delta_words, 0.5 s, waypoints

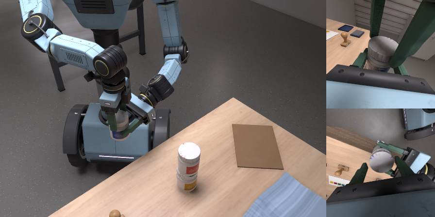R -144 662 691, 0 100 1, 23 -1 97, 78. L -153 706 688, -68 24 -69, -71 0 70, 63. Camera 838, 0 67 74, 100 1 0

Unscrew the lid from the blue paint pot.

R down 6 cw 2 close 40 L right 0 close 10
